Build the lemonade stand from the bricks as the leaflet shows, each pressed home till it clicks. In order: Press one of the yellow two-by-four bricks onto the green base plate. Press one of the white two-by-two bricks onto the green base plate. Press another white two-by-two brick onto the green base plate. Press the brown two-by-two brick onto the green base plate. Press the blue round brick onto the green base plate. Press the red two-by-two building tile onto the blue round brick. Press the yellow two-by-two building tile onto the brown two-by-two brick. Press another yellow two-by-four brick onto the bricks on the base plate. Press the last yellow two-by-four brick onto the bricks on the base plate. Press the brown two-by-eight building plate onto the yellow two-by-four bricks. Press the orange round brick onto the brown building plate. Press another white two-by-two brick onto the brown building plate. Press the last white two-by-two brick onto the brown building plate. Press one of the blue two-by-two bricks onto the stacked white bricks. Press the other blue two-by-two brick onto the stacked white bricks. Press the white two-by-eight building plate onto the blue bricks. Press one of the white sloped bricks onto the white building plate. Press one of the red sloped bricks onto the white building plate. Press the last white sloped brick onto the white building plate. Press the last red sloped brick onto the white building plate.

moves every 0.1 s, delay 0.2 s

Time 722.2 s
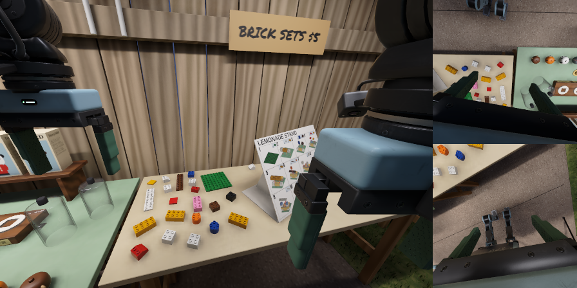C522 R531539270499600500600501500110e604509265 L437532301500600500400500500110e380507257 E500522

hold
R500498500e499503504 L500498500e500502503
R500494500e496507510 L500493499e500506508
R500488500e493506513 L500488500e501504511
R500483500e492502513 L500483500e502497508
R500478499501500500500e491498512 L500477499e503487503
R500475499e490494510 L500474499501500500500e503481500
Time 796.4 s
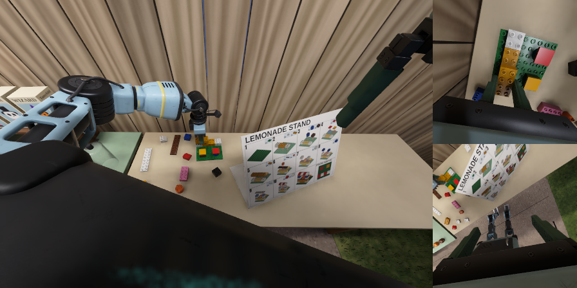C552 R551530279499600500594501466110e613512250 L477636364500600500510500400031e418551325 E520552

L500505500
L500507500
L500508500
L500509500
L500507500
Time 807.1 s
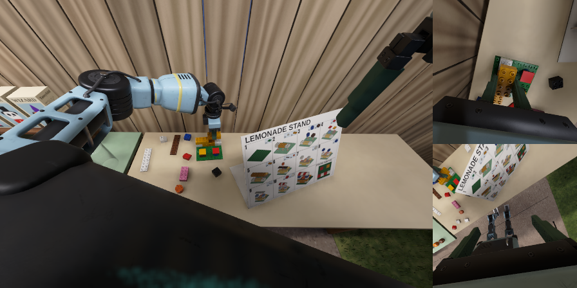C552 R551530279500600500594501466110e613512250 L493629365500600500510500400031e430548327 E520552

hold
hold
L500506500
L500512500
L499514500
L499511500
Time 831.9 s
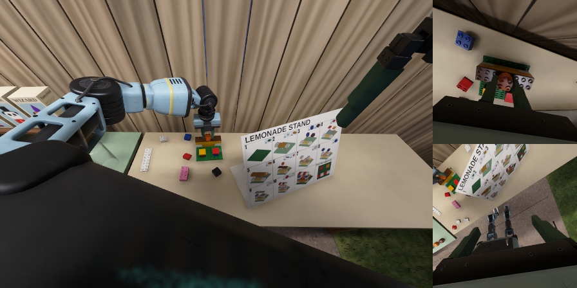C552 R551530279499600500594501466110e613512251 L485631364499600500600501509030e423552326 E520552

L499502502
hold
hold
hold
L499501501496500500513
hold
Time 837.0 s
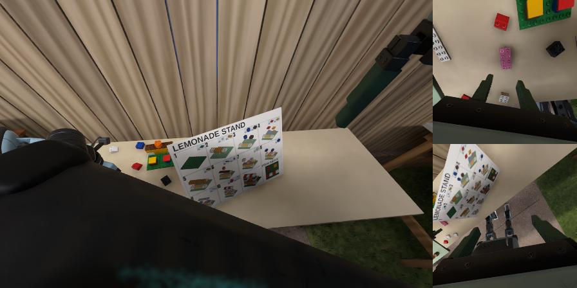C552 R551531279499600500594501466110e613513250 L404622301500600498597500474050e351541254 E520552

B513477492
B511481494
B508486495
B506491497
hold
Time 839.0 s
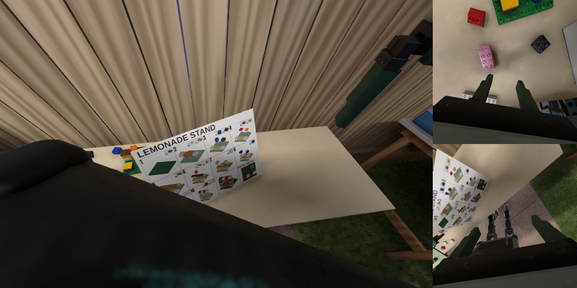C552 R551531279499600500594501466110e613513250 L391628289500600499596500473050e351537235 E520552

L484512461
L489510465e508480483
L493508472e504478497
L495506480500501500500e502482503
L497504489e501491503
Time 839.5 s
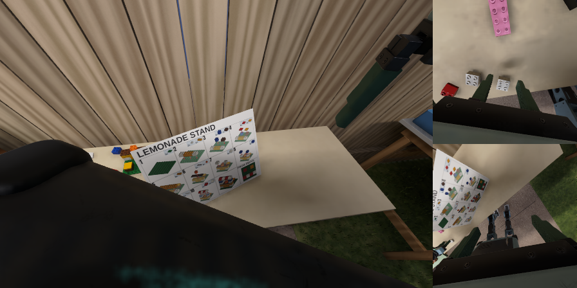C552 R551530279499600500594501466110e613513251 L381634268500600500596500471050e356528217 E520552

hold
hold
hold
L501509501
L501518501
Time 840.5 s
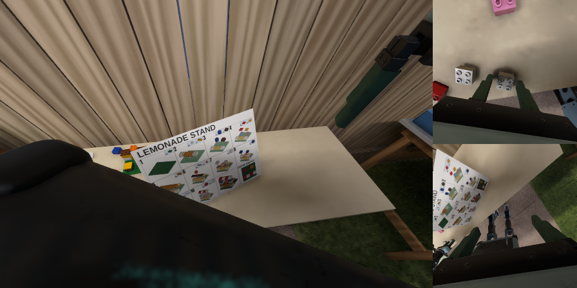C552 R551531279499600500594501466110e613513250 L380644263500600500595500470050e354529221 E520552

L500500500500500500460
L500500500500500500460
L500500500500500500460
L500500500500500500465
hold
hold
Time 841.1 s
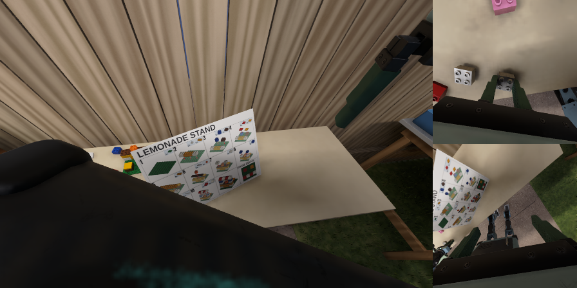C552 R551531279499600500594501466110e613513250 L380644263500600500595500470031e354529221 E520552

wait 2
L500490504500501500500
L501480510500503500500
L503481523500508500500
L505486538500513500500e494500527
L505489547500516500500e493507534
L505490549500516500500e493508535
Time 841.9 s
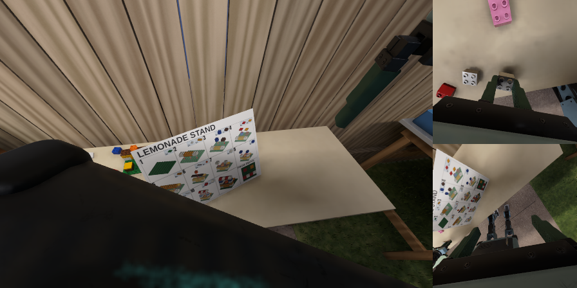C552 R551531279499600500594501466110e613513251 L380637268500600501593501464031e354525224 E520552

L505490549500516500500e495510536
L506490548500516500500e497511534
L506490549500516500500e498512533
L506490549501516500500e500513533
L506490549501516500500e502511535
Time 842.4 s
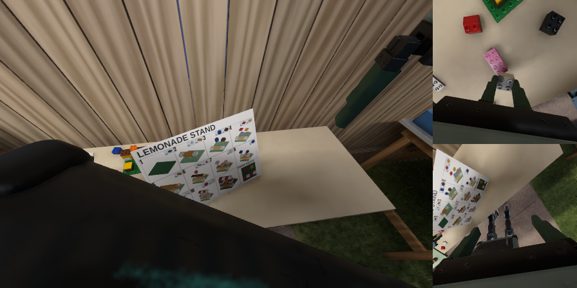C552 R551531279499600500594501466110e613513251 L383632294500600500578500438031e351530243 E520552

L505490549500516501500e503513534
L505490548500516501500
L506490549501516500500
L506490548500516500500
L505491547500516500500
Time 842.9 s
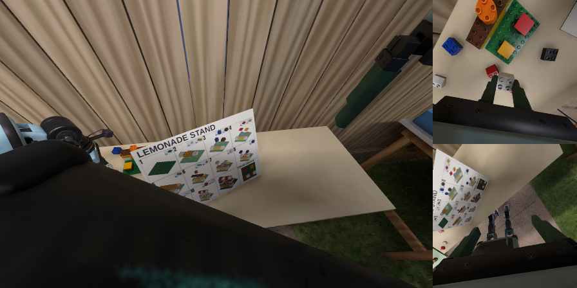C552 R551531279499600500594501466110e613513250 L386627318499600500559500419031e352537262 E520552

L504499537501516500500
L503508526501515500500
L501513513500511501500
L500513505500507500500
L500508501
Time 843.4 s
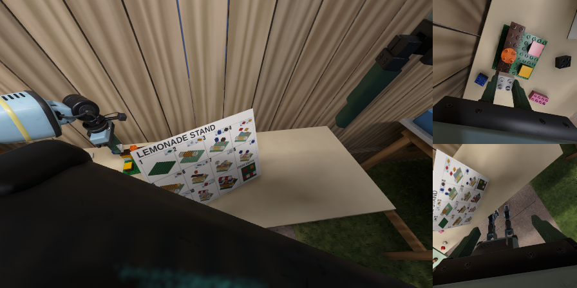C552 R551531279499600500594501466110e613513250 L389625342500600500529500404031e358542278 E520552

hold
hold
L500503499
L499505499
L499504499500501500500
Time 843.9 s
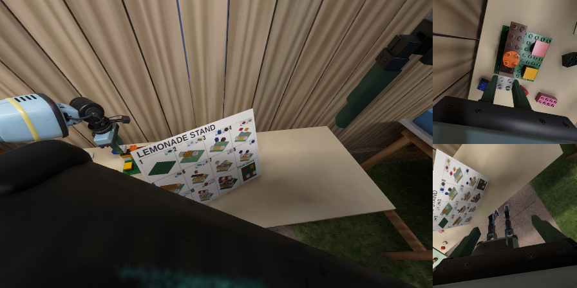C552 R551531279499600500594501466110e613513251 L389628344500600500523500403031e359543280 E520552

L500503500
L500503500
L500503500
L500504500
L500506500
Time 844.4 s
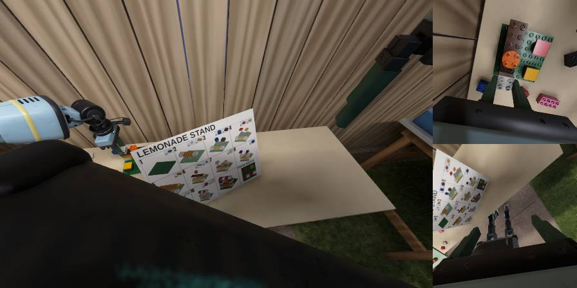C552 R551531279499600500594501466110e613513251 L389630344500600500522500402031e359544281 E520552

L500508500
L500509500
L500508500
hold
L500503500
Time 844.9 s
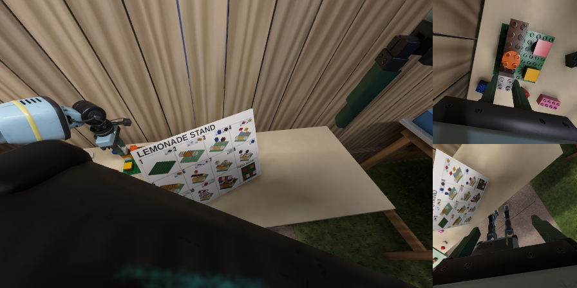C552 R551531279499600500594501466110e613513251 L389631344499600500522500402031e359544281 E520552

L500497500
L500496500
hold
hold
hold
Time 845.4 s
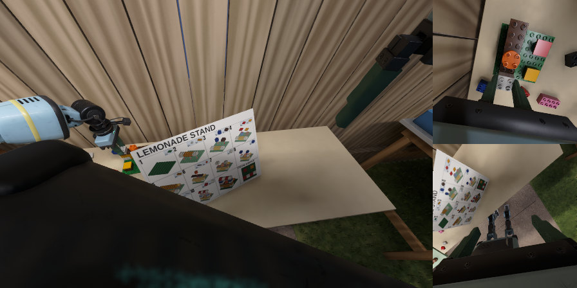C552 R551530279499600500594501466110e613513250 L389630343499600500522500402031e359544280 E520552

hold
L500502500
L500504500500500500512
hold
hold
hold
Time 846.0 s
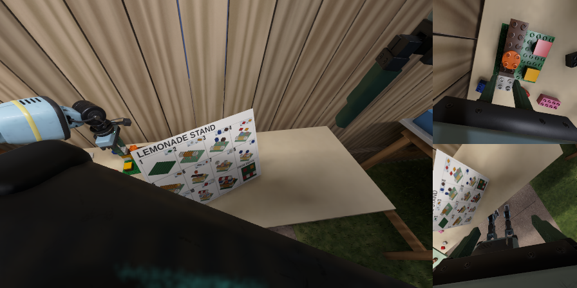C552 R551530279499600500594501466110e613513250 L389631344499600500522500402041e359544281 E520552

L500498499500500500507
L499488496
L497478491500501500500
L491483477500504500500
L485493462500507500500
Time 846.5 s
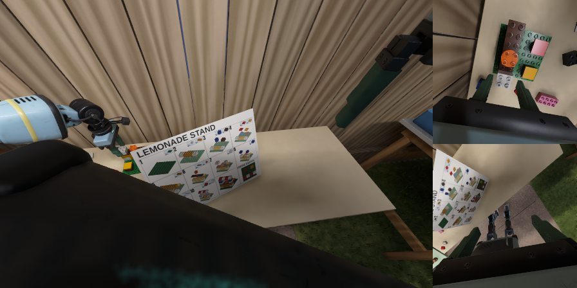C552 R551531279499600500594501466110e613513250 L388628342499600500522500402050e358543279 E520552

L482501454500508500500e487488459
L482506453500509500500e489490457
L483508453500509500500e493487461
L483508454499508500500e495484463
L482509453499508500500e497484462
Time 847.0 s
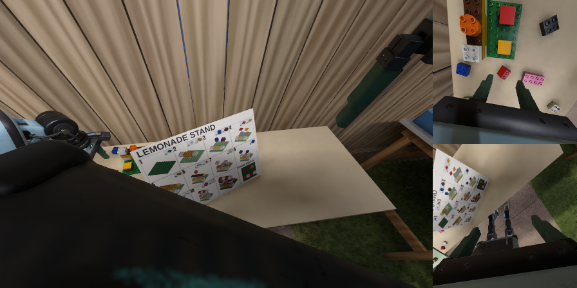C552 R551530279499600500594501466110e613513250 L381625323499600501510501400050e352536261 E520552

L482509453500508499500e500484463
L482509453500508500500e503484467
L482509454500508500500e504484467
L482509454499508500500e505485469
L483508454499508500500e506485471
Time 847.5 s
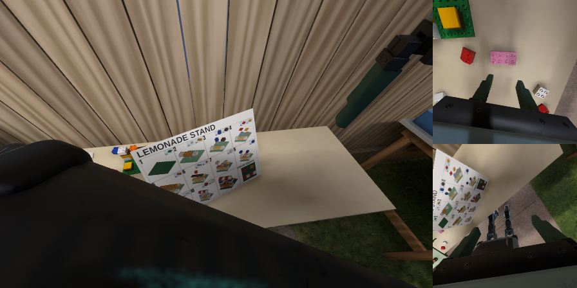C552 R551530279499600500594501466110e613513250 L371631295499600501492501400050e351528241 E520552

L484508457500508500500e507486475
L485507461500508500500e507488479
L488506469500508500500
L491504478500507500500
L495502489499504500500
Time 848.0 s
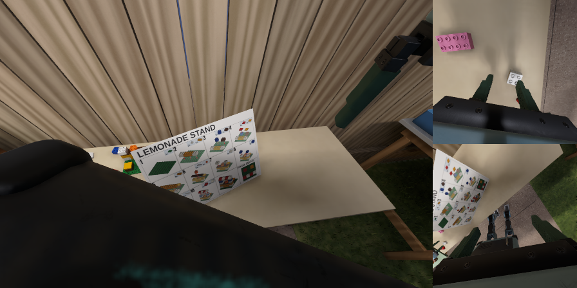C552 R551531279499600500594501466110e613513251 L362635272499600500477500403050e355520226 E520552

hold
L500500500500500500500
hold
hold
L500510501
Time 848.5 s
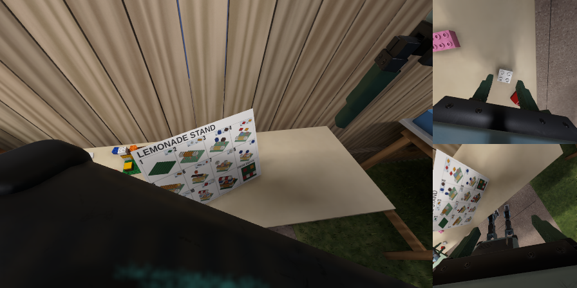C552 R551531279499600500594501466110e613513250 L360636268499600500472500404050e356518224 E520552

L500520501
L500520501e495515508
L500514500e497512504
hold
L500501500
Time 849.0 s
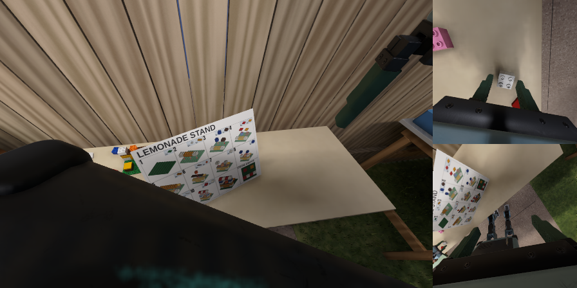C552 R551531279499600500594501466110e613513250 L360643268499600500472500404050e354522226 E520552

hold
L500500500500500500460
L500500500500500500460
L500500500500500500460
hold
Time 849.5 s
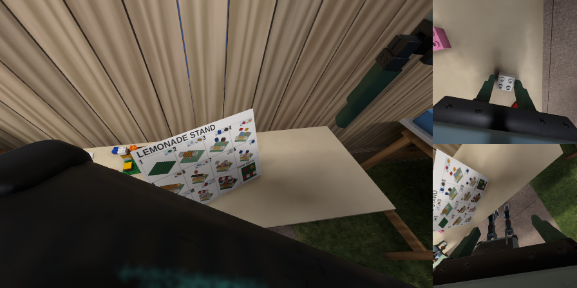C552 R551531279499600500594501466110e613513250 L360643268499600500472500404034e354524227 E520552

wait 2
L502490503
L506480508500499500500
L514480521500496500500
L522486534500494500500e496508512
L526489542500493500500e493515519
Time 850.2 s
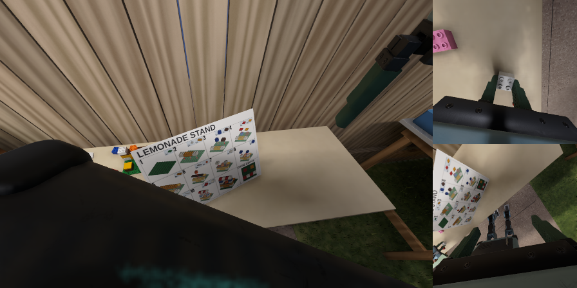C552 R551531279500600500594501466110e613513250 L361640269499600500472500404031e354521226 E520552

L527490543500493500500e493516526
L527490543500493500500e494516530
L528490543500493500500e495516532
L528490543500493500500e497517535
L527490543500493500500e499516537
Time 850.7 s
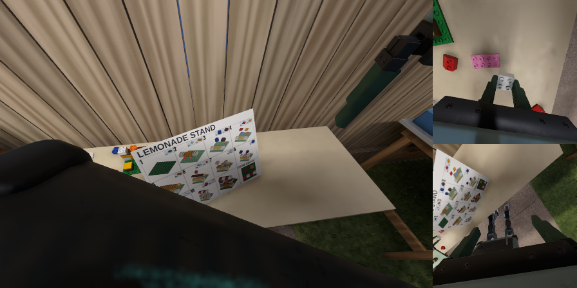C552 R551531279499600500594501466110e613513250 L375633291499600500485500401031e352528238 E520552

L527490542500493500500e502517539
L528490542501494500500
L528490543501494500500
L527490542500493500500
L528489543500493500500
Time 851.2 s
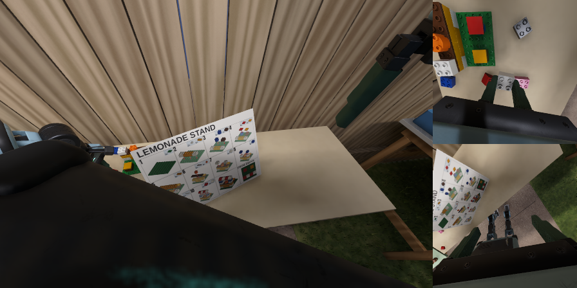C552 R551530279500600500594501466110e613513250 L390627314499600500498500400031e352536258 E520552

L527491543500493500500
L527494543501493500500
L527498541501493500500
L522505534501493500500
L515511524500494500500
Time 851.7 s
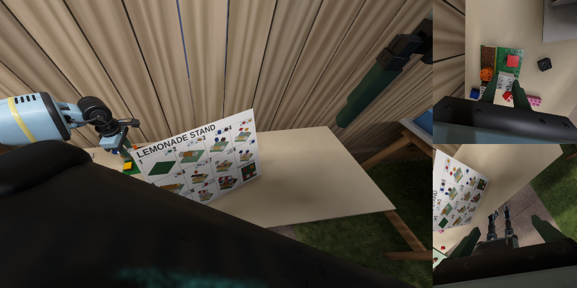C552 R551530279500600500594501466110e613513250 L403622335499600500510500401031e359543281 E520552

L507514512500496500500e510503514
L503514504501497500500
L501508501
L499504499
hold
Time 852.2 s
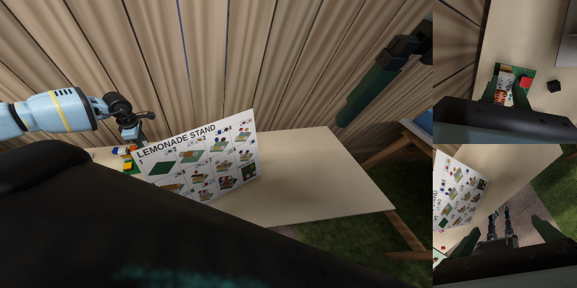C552 R551531279500600500594501466110e613513250 L412627349499600500521500402031e367547293 E520552

hold
L499502500499500500500
L499504500
L499504500
L500502500
